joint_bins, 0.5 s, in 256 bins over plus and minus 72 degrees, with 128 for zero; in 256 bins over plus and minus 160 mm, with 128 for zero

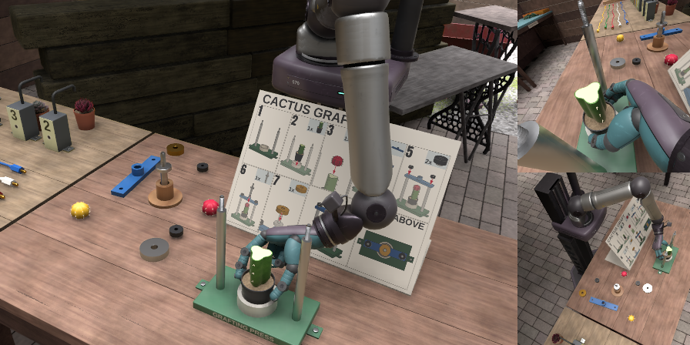R joints -24 72 10 88 96 -66 38, 580 94 881, 71 -16 -69, -23 -97 -1, 59, tips 15 9 124, 24 83 126, 6 82 126, -10 43 56, -22 42 51. Torso joints 812. Base. Camera 1140 333 1479, -78 -35 -52, -44 90 5

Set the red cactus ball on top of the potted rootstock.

127 124 129 133 129 127 129 196 128 127 128 128 131 128 128 131 128 128 127 132 129 127 132 128 128 128 128
